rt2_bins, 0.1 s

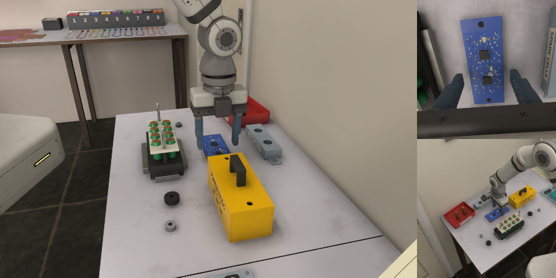R 504 254 858, -1 0 -100, 91 41 -1, 68. Base. Camera 605 -312 1182, -18 86 -49, 98 20 -1

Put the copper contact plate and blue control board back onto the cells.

0 128 128 122 128 128 128 97 128 128 128
